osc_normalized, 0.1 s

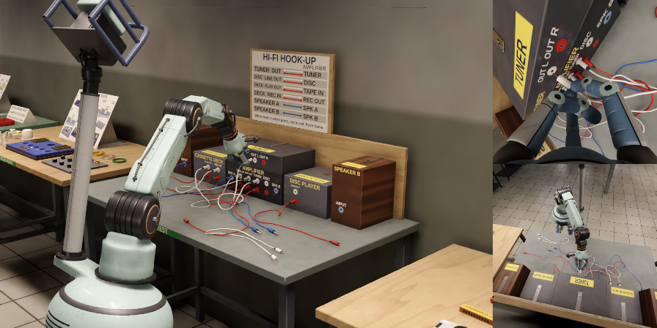R 682 335 157, 60 10 -80, -80 6 -59, 13, tips 0 28 100, 5 -1 139, -11 -1 141. Base. Camera -931 -1426 745, 66 72 -24, 74 -68 0

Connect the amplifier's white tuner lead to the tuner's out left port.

[0.008, 0.002, -0.008, 0.000, 0.000, 0.000, 0.85, 0.000, 0.000, 0.000, 0.000, 0.000, 0.000, 0.000, 0.000, 0.000, 0.000, 0.000, 0.000]
